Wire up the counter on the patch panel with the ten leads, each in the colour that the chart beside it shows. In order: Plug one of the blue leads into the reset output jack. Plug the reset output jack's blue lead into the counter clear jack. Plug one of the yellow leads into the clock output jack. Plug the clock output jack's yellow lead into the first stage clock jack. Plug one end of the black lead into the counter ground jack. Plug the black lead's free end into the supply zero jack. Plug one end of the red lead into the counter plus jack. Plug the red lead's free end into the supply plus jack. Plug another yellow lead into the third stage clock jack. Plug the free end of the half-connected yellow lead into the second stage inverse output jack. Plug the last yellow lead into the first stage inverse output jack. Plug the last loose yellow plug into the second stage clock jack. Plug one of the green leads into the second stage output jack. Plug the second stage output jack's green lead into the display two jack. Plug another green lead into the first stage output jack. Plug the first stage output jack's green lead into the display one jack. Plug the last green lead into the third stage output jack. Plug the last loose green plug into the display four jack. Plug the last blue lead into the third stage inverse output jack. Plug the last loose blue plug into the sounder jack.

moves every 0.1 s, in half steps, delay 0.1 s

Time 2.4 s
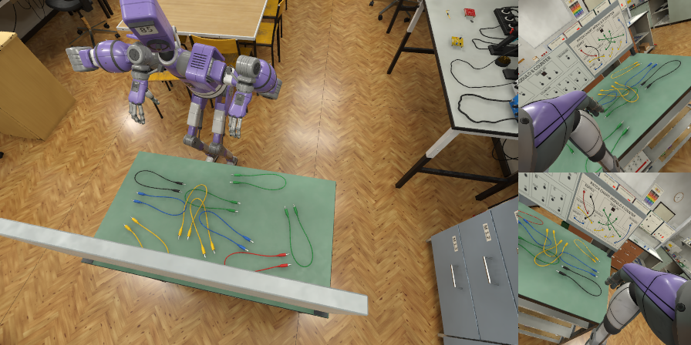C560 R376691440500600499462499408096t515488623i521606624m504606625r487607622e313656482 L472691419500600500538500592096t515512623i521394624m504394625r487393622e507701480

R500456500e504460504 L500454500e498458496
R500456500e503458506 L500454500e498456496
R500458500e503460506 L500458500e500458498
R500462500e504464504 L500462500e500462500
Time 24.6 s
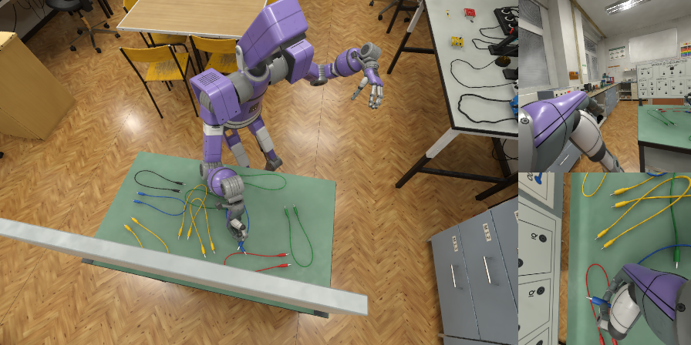C560 R484730307551534421452588506000t519535607i518556609m506545562r490543556e450740393 L606699450463575445463542583096t515512623i521394624m504394625r487393622e572725526

R626484463502490477500t502516491i504485489e590478472
R620484462501490478500t502517490i504484488e560470465
R618484458500488480500t502519488i504482486e558466465
R613486454499488482500t503521487i505480485e558462468
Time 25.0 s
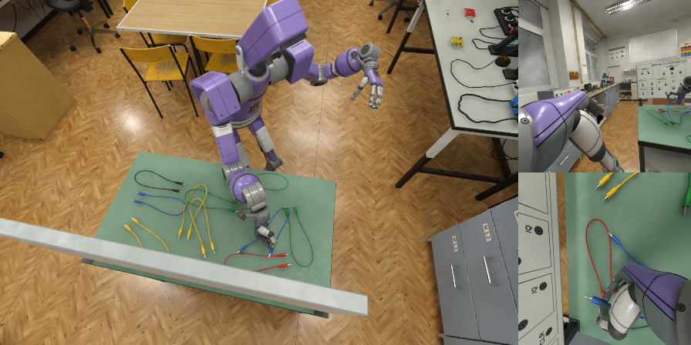C560 R508727301561527425465594505000t519535607i518556609m506545563r490543556e464736388 L606699450463575445463542583096t515512623i521394624m504394625r487393622e572725526

R607488449500488483500t503523485i506478483e555458469
R593494447501490486500t503524484i506477482e548454468
R575500448499490487500e535456469
R561504451498492489500i506477481
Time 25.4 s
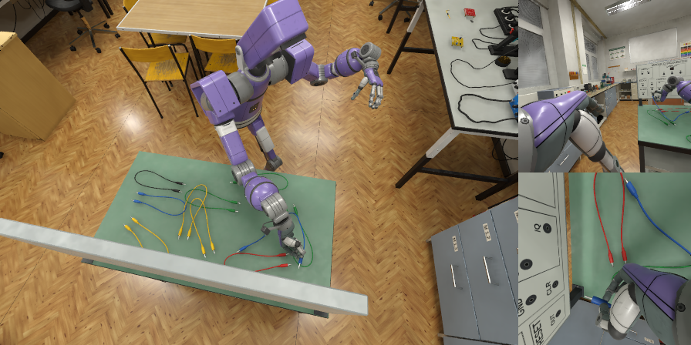C560 R532724291570519431476597503000t519535607i518556609m506545563r490543556e476727381 L606699450463575445463542583096t515512623i521394624m504394625r487393622e572725526

R544510453499494492500
R532510454499496494500
R508508452
R492506454
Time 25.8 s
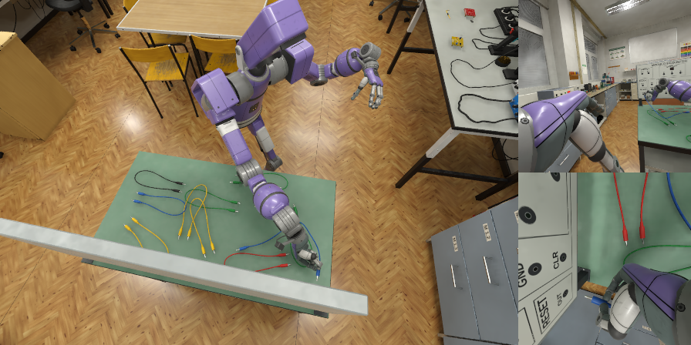C560 R544725282575514435482598501000t519535607i518556609m506545563r490543556e482718376 L606699450463575445463542583096t515512623i521394624m504394625r487393622e572725526

R485504467
R488502479
R494502488t502520487i505480485m500500499
R496502492t502516491i504484489m500501498r500501499
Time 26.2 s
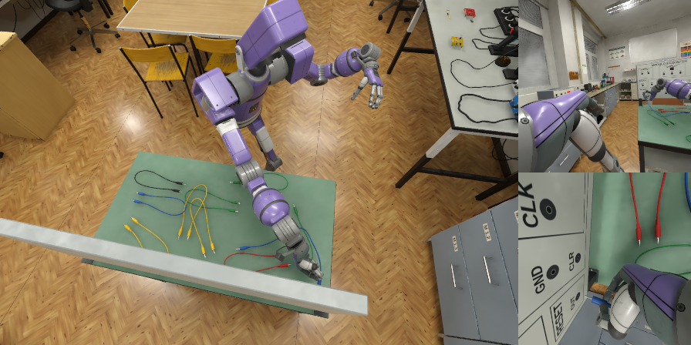C560 R543725275575514435483598501000t519535607i518556609m506545563r490543556e482712371 L606699450463575445463542583096t515512623i521394624m504394625r487393622e572725526

Rt501511494i503488492
Rm500501500
Rm500500501
hold
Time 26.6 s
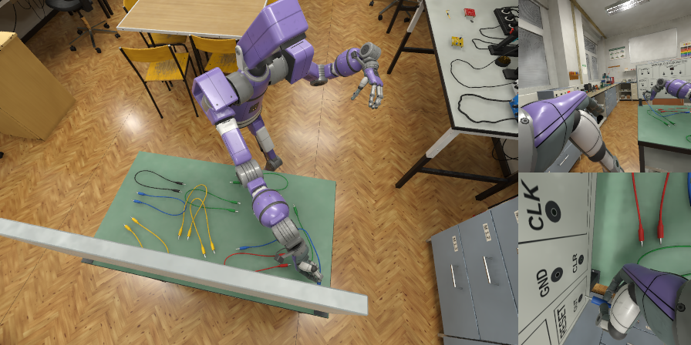C560 R542725274575514435483598501001t519535607i518556609m506546562r490544555e482711371 L606699450463575445463542583096t515512623i521394624m504394625r487393622e572725526

hold
R501498498500496500500
R502498497500492500500
R501496496502490501500
R501496496502490501500
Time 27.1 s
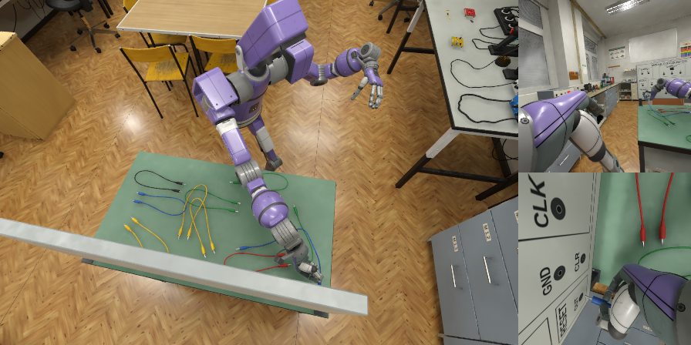C560 R543725273577514438482598500000t519535607i518556609m506546562r490544555e482710370 L606699450463575445463542583096t515512623i521394624m504394625r487393622e572725526

R501498496
R499500494
R498500493
R496500492
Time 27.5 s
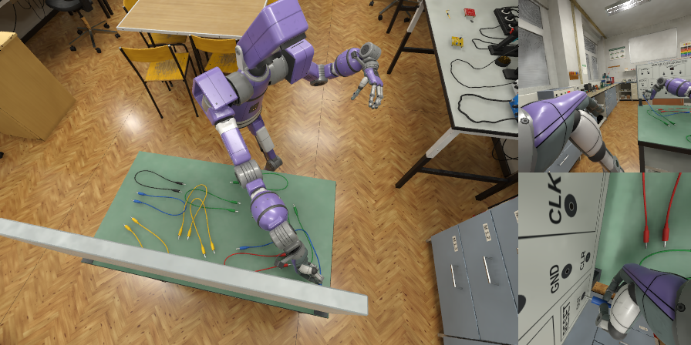C560 R543725272579515441482598500000t519535607i518556609m506546562r490544555e482708368 L606699450463575445463542583096t515512623i521394624m504394625r487393622e572725526

R498500493
R499500494
R499500494
R500500497
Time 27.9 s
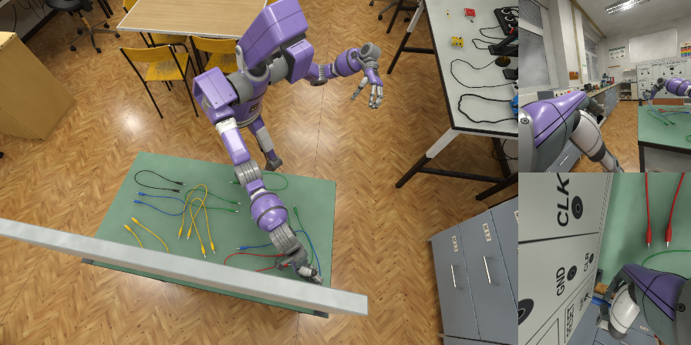C560 R543725271579515441482598500000t518535607i518556609m506546562r490544555e482706368 L606699451463575445463542583096t515512623i521394624m504394625r487393622e572725526

hold
hold
R499500494500504500500
R497500490498506499500
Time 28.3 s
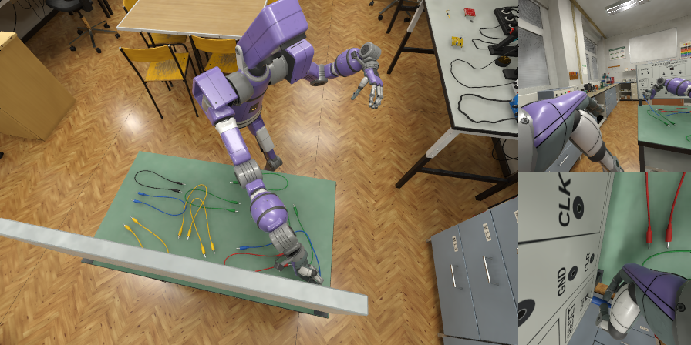C560 R542725271579515440482598500000t518535607i518556609m506546562r490544555e482706367 L606699451463575445463542583096t515512623i521394624m504394625r487393622e572725526

R498500486497508500500t502514492i503486490r500499501
R496500482499508502500t502516490i504483488
R494500481t502519488i504481486
R493500480t504521487i505480484
